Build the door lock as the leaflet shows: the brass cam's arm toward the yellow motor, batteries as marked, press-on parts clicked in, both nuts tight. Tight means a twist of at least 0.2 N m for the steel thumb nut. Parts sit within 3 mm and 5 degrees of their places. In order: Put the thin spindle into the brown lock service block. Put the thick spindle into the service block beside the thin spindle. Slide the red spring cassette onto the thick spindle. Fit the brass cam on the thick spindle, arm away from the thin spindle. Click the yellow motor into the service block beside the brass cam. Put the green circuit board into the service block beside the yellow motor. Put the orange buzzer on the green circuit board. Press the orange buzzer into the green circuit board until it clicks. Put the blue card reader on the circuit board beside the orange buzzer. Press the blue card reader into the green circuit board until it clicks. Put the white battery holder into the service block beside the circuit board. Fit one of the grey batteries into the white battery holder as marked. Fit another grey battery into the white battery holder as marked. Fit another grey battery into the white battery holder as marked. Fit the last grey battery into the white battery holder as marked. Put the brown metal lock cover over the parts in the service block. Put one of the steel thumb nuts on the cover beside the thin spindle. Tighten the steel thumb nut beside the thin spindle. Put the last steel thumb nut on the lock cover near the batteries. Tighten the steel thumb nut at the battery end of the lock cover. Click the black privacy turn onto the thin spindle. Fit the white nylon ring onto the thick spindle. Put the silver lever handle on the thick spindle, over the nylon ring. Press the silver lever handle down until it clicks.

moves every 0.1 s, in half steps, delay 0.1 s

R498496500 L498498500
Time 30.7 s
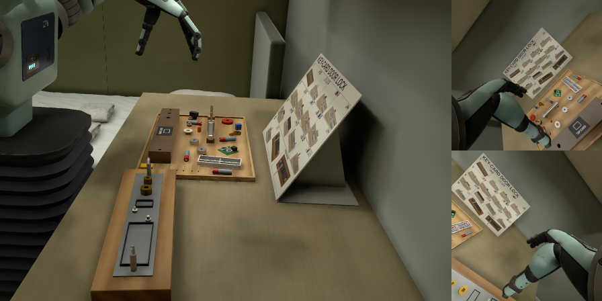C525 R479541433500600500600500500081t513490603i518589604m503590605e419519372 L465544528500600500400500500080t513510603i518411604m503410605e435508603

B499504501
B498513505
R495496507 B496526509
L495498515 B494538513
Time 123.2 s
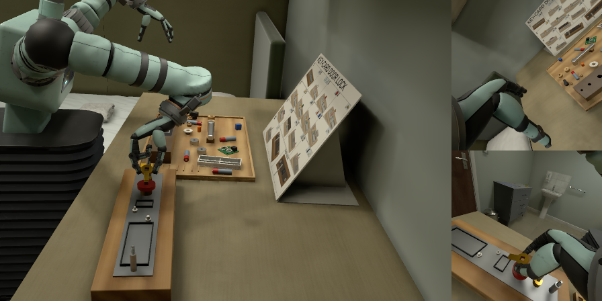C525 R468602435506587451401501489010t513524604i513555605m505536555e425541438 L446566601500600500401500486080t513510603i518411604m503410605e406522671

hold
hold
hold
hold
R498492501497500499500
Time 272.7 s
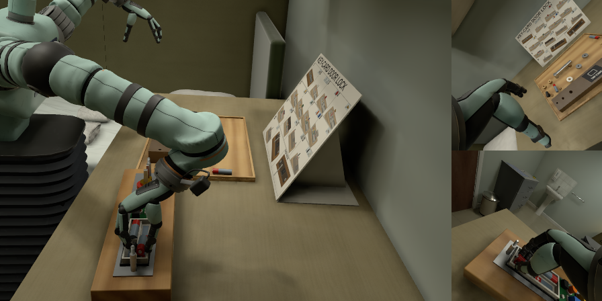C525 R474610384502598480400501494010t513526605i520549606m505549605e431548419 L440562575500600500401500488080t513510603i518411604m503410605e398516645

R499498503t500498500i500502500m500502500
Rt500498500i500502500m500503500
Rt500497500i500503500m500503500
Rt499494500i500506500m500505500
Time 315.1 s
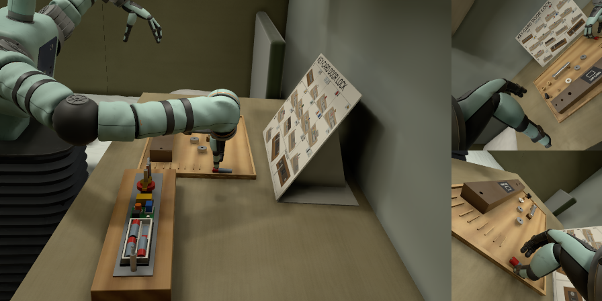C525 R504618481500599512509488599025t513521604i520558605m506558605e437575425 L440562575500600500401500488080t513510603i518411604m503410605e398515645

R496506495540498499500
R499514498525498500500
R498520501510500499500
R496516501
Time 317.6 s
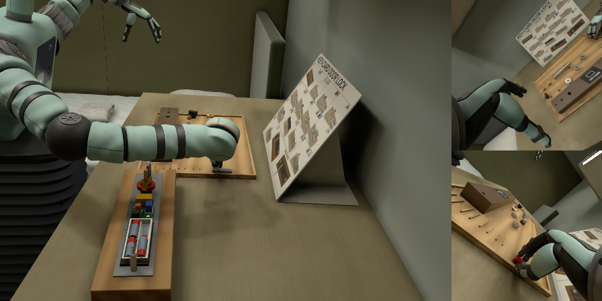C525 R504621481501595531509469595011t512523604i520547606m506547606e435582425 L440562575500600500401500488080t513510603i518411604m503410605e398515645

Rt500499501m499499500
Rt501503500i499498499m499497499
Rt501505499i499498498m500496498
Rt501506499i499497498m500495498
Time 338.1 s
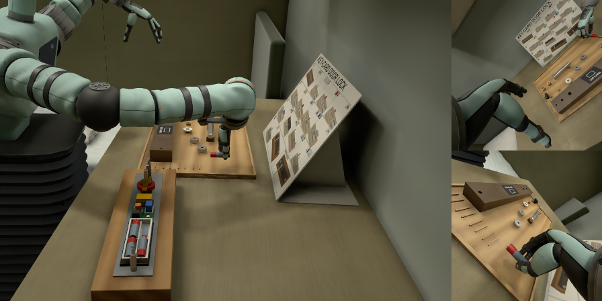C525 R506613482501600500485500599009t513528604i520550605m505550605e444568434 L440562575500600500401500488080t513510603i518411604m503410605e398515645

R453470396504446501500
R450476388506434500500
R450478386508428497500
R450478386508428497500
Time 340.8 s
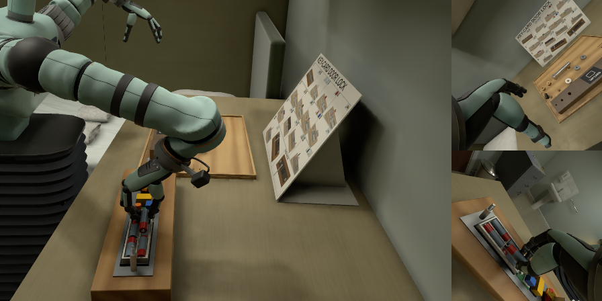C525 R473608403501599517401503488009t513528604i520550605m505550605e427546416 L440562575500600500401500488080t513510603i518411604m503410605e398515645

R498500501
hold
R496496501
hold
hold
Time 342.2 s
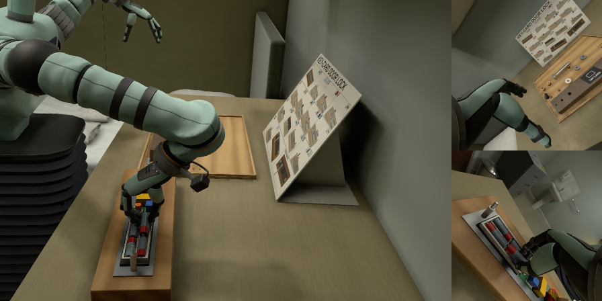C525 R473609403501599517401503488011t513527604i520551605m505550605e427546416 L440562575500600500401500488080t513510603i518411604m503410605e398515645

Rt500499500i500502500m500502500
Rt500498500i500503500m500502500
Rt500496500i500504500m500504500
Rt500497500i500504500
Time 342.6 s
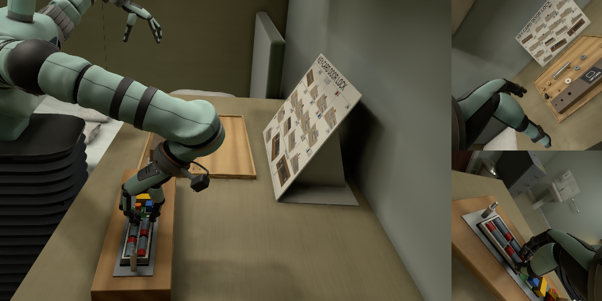C525 R473609403501599517401503488016t513525604i520553605m505553605e427546416 L440562575500600500401500488080t513510603i518411604m503410605e398515645

Ri500504500
hold
R498496501498500501500i500503501
R497484503490500501500i500503501
R497474503483500499500i501503501
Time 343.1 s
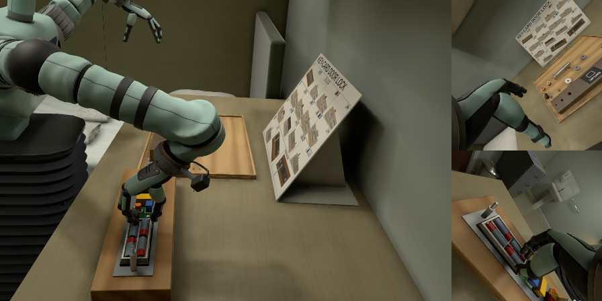C525 R473609402501599515401503488020t512523604i520556605m505555605e427546416 L440562575500600500401500488080t513510603i518411604m503410605e398515645

R497472505479500501500i501500500
R497478505477500501500i500499500m500501500
R497488503485500501500
R499494503
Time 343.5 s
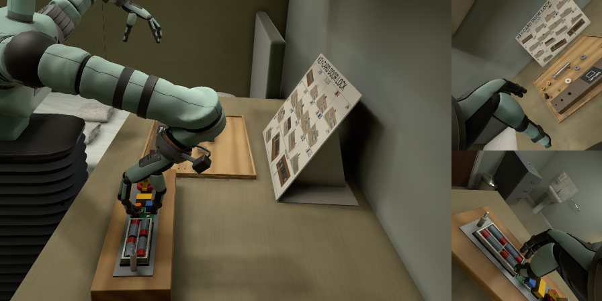C525 R473604403501600500401501487021t512523604i520557605m505556605e426543416 L440562575500600500401500488080t513510603i518411604m503410605e398515645

hold
hold
R496496501
hold
hold
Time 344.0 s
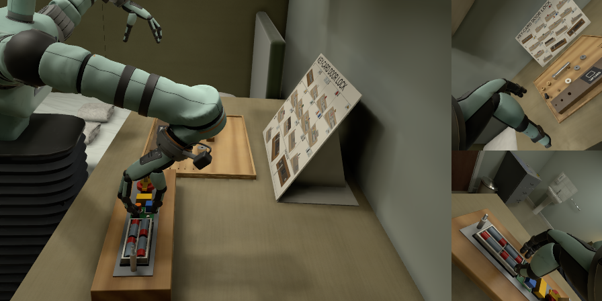C525 R473604403500600500401500487021t512523604i520556605m505556605e426543417 L440562575500600500401500488080t513510603i518411604m503410605e398515645

R511496488500494500500
R524498477500490500500
R522508482500492500500
R510518492
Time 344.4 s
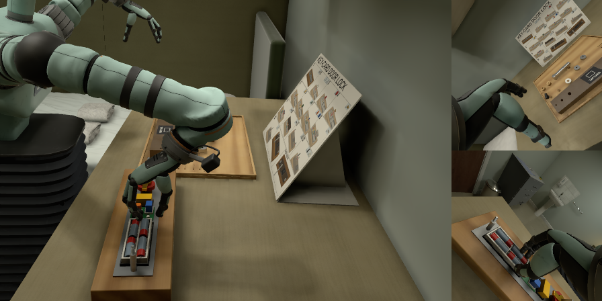C525 R477605399500600500402500482021t512523604i520556605m505556605e430545420 L440562575500600500401500488080t513510603i518411604m503410605e398515645

R501516497499498498500
R498508501
R497502503
R497500505
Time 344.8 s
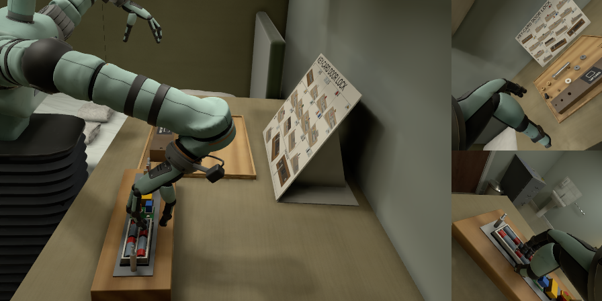C525 R477608399501600500402501482021t512523604i520556605m505556605e431546420 L440562574500600500401500488080t513510603i518411604m503410605e398515645

R497500505
R497502505
R497504503
R497506503
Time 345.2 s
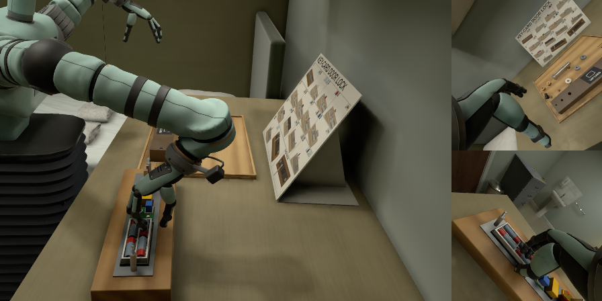C525 R477609399501600500402501482020t512523604i520556605m505556605e431547420 L440562575500600500401500488080t513510603i518411604m503410605e398515645

R497508503
R499510503m501501500
hold
hold
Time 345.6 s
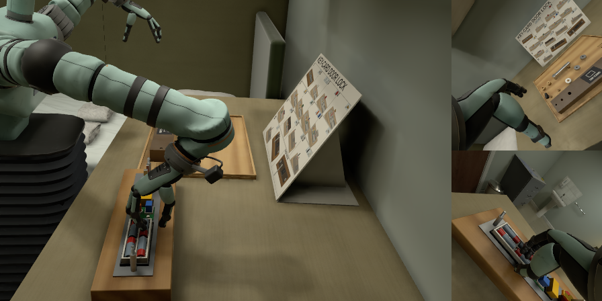C525 R477609399500600499402500482020t512523604i520555605m506555604e431547420 L440562575500600500401500488080t513510603i518411604m503410605e398515644

R500502500m500502501
R500494500i499502501m500503501
R498474501
R496458501m500501500
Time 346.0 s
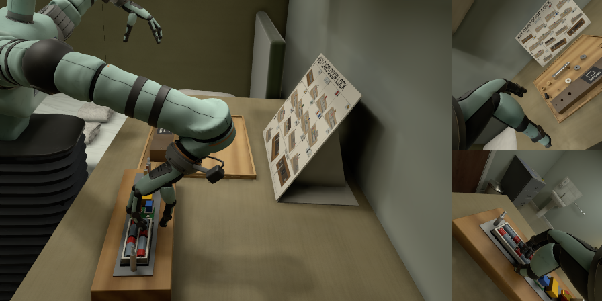C525 R477608399500600500402500482022t512523604i520557606m506557605e431546420 L441562574500600500401500488080t513510603i518411604m503410605e398515645

R495468504i500499500m500499500
R497486503
hold
hold
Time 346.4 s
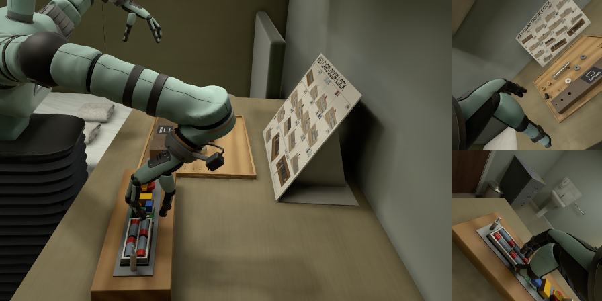C525 R477604399501600500402501482021t512523604i520556606m506556605e430544420 L440562575500600500401500488080t513510603i518411604m503410605e398515645

hold
R496496501
R494494502
hold
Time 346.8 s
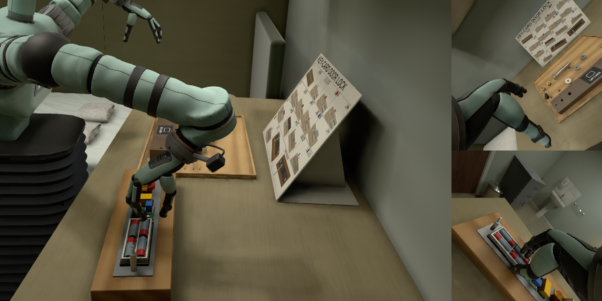C525 R477604399501600500402501482021t512523604i520556606m506556605e430544420 L440562575500600500401500488080t513510603i518411604m503410605e398515645

hold
hold
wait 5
R495486523t500495500i500505500m500505500
R492474547t500489500i500510500m500510500
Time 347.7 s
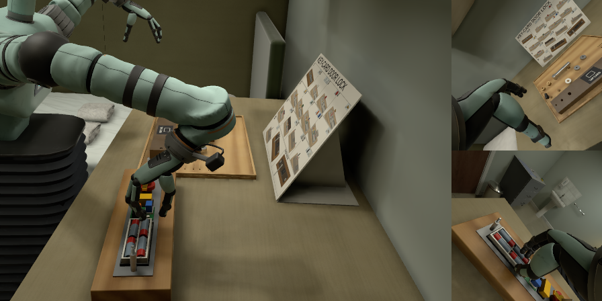C525 R477603401501600500402501482023t512522604i520557606m506557605e429543420 L440562574500600500401500488080t513510603i518411604m503410605e398515645

R491464575500502500500t500485500i500515500m500515500
R489460601t500483500i500517500m500517500
R488470616500502500500t500485500i500514500m500514500
R486486623500504500500
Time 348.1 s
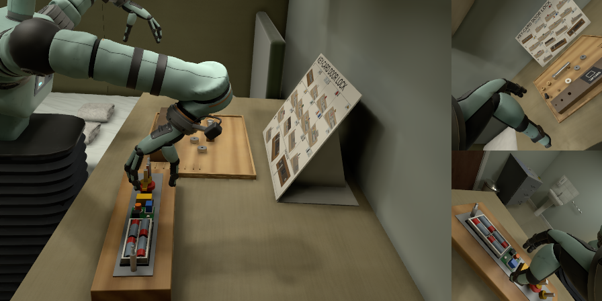C525 R475596421501600499402501482060t512503605i520576606m506576606e427538419 L440562575500600500401500488080t513510603i518411604m503410605e398515645

R486500623503506501500
R486510623
R486512625503504501500
R484512625503506501500e540538527 Le502502499
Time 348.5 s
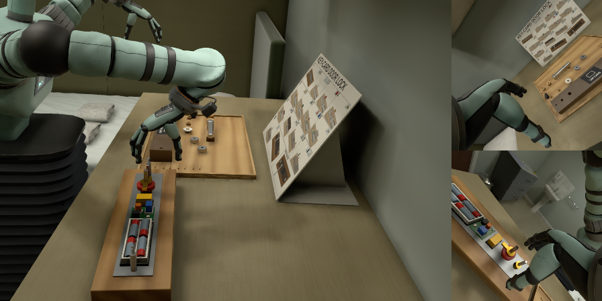C525 R472598448501600499401501485068t512499605i520579606m506580605e432541422 L440562575500600500401500488080t513510603i518411604m503410605e398515644

R484514625
R486514625503504501500
R486514625502504499500
R486514625502506499500
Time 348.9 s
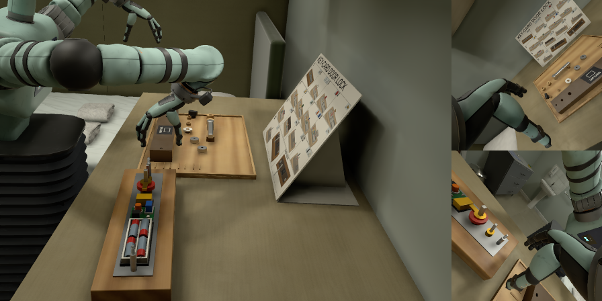C525 R470601475501600499401501488069t512498605i520579606m506580605e442549431 L440562575500600500401500488080t513510603i518411604m503410605e398515644

R484514625
R484514625503504501500
R486514625503504501500
R486516625503506501500e536548591
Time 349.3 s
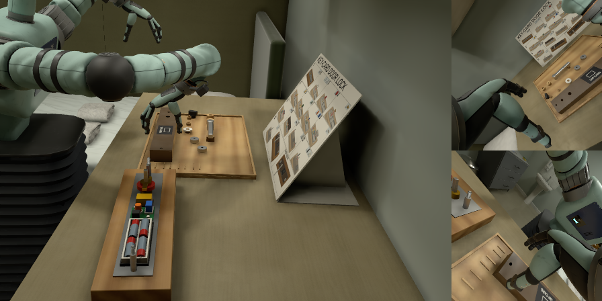C525 R467605502500600499400500491069t512498605i520579606m506580605e452558447 L440562575500600500401500488080t513510603i518411604m503410605e398515644

R486520623e529546596
R486522616502504499500e522538598
R487522601e513530590
R489520582e506524576
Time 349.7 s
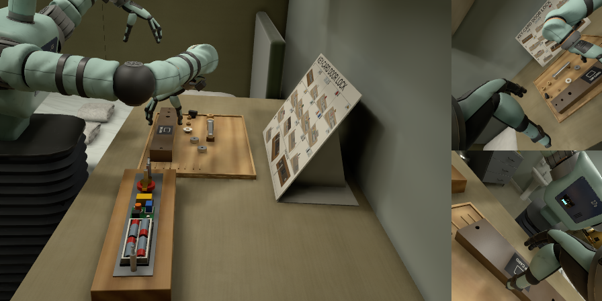C525 R465610527500600499400500494069t512498605i520579606m506580605e456566467 L440562575500600500401500488080t513510603i518411604m503410605e398515644

R494516557
R495510535
R497502516
hold
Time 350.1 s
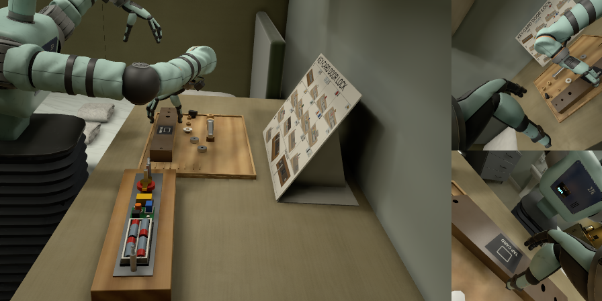C525 R464612536500600499400500494069t512498605i520579606m506580605e457568476 L440562575500600500401500488080t513510603i518411604m503410605e398515644

R497498499
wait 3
R499498498
R499498496
R499498496
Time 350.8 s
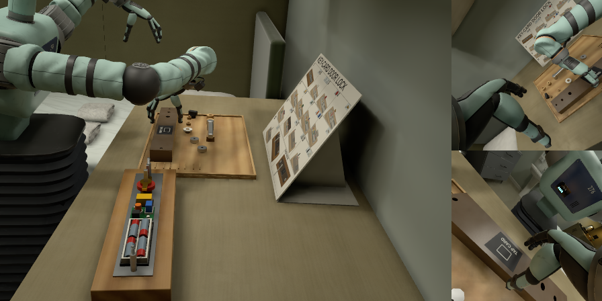C525 R464612536500600500400500494069t512498605i520579606m506580605e457568475 L440562575500600500401500488080t513510603i518411604m503410605e398515644

hold
hold
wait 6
R495508497500502500500
R494518496
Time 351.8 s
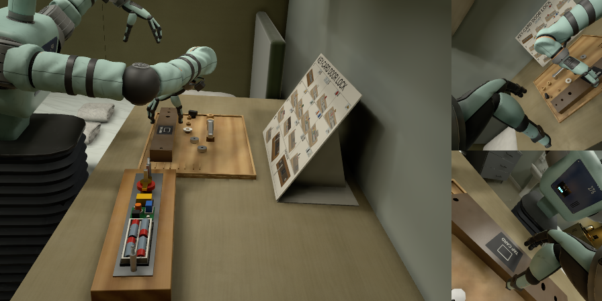C525 R464613536500600500400500495069t512498605i520579606m506580605e457569475 L440562575500600500401500488080t513510603i518411604m503410605e398515644

R497524497
R497524499
R497518499
R497510499
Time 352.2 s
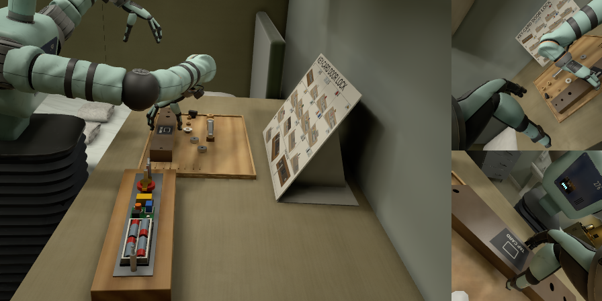C525 R464619536500600500400500495069t512498605i520579606m506580605e456572475 L440562575500600500401500488080t513510603i518411604m503410605e398515644

R497504499
hold
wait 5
Rt500505500i500497500m500495500
hold
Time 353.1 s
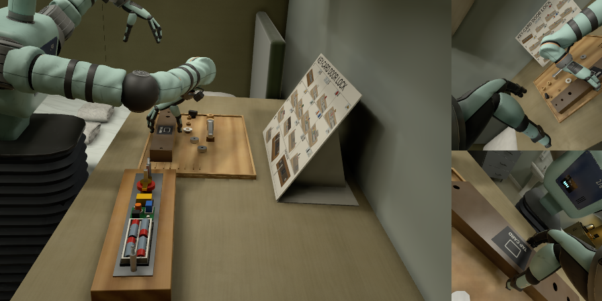C525 R464620536500600500400500495068t512499605i520579606m506580605e456573475 L440562575500600500401500488080t513510603i518411604m503410605e398515644

Rm500495500
Rt500504500i500497500m500495500
Rt500504500m500495500
Rt500504500i500497500m500498500
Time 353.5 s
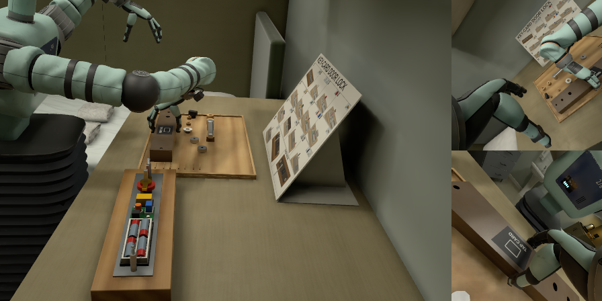C525 R464620536500600500400500495056t513505605i520574606m506573606e456573475 L440562575500600500401500488080t513510603i518411604m503410605e398515644

Rt500499500i500497500m500501500
hold
Ri500497500
Rt500509500i500498500m500496499
Rt501525498i499490500m499488498
Rt503539491i499483498m499481496
Rt503540489i499480497m499480495
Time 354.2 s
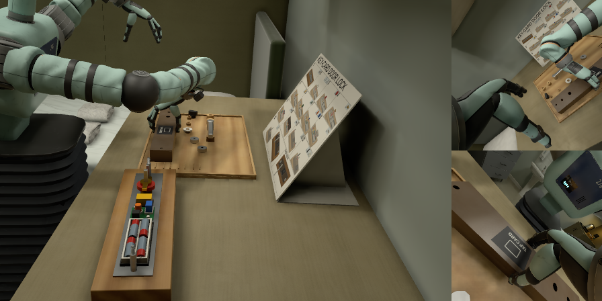C525 R464620536500600500400500495052t512507605i520572606m505572605e456573475 L440562575500600500401500488080t513510603i518411604m503410605e398515644

Rt504540488i499479496m500478494
hold
hold
Ri498479497
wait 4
Rt502540488
hold
Rt501540488
hold
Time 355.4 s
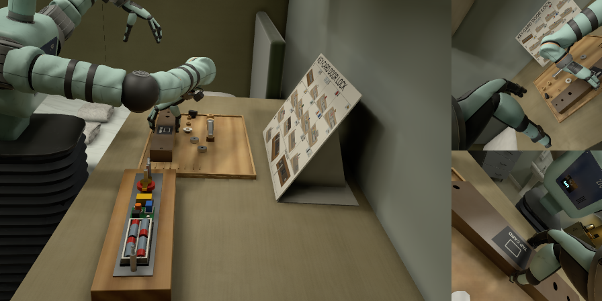C525 R464620536500600500400500495052t512508605i520572605m506572605e456573475 L440562575500600500401500488080t513510603i518411604m503410605e398515644

hold
hold
hold
R497482499
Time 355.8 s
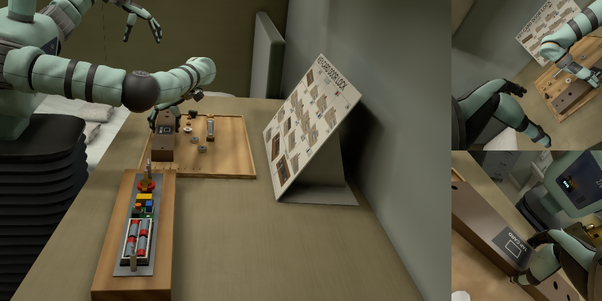C525 R464620536500600500400500495052t511508604i520572605m506572605e456573475 L440562575500600500401500488080t513510603i518411604m503410605e398515644

R497468499
R497464497
R497466497
R497476499
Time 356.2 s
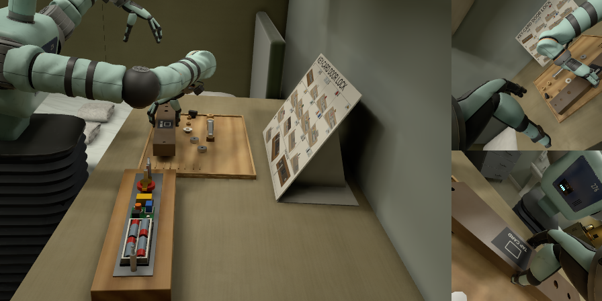C525 R464614536500600500400500495051t509508604i520571605m506572605e457569475 L440562575500600500401500488080t513510603i518411604m503410605e398515644

hold
hold
hold
hold
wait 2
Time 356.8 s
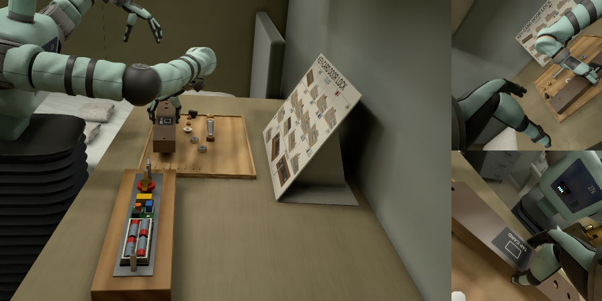C525 R464613536500600500400500495051t509508604i520571605m506572605e457569475 L440562575500600500401500488080t513510603i518411604m503410605e398515644

R497470499
R499446496
R498434480
R498434456
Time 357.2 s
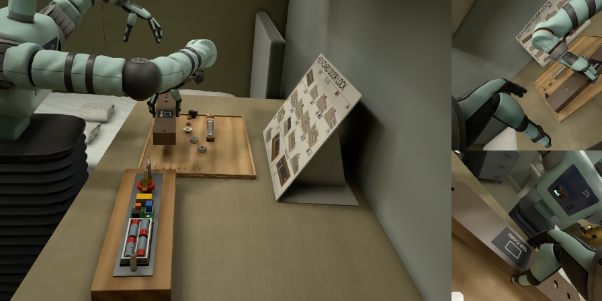C525 R464604534500600500400500495051t509508604i520571605m506572605e457563473 L440562575500600500401500488080t513510603i518411604m503410605e398515644

R501450422
R502466392e487480410
R503474375
R504476370498500501500
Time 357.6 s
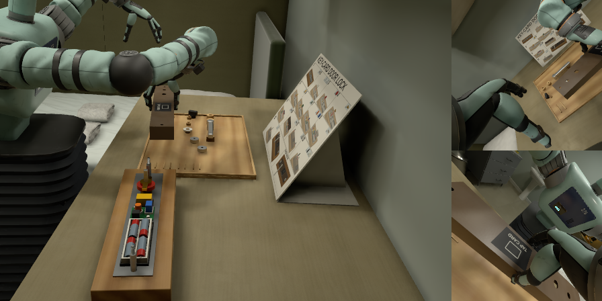C525 R465596513501600500400501495051t509508604i520571605m506572605e454557453 L440562575500600500401500488080t513510603i518411604m503410605e398515645

R504476372
R502476373498502501500
R502476373
R502474373
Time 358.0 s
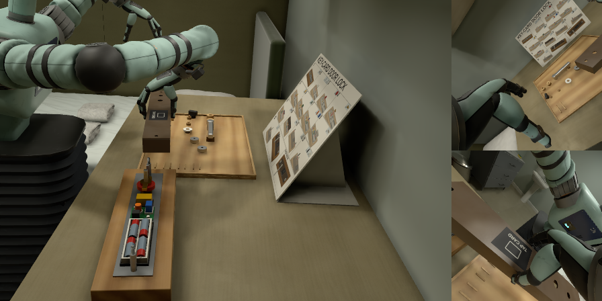C525 R466591484501600500400501496051t509508604i520571605m506572605e443548433 L440562575500600500401500488080t513510603i518411604m503410605e398515645

R502474373
R505474374
R505476374e448446469
R502476373e453448478
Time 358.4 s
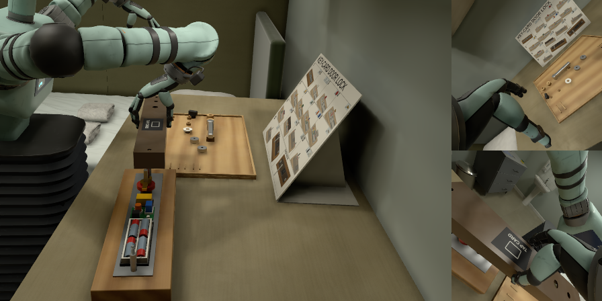C525 R468587456500600501400500496051t509508604i520571605m506572605e430537422 L440562575500600500401500488080t513510603i518411604m503410605e398515645

R502474373e460454486
R503474375496502499500e468462494
R504480379
R503492387
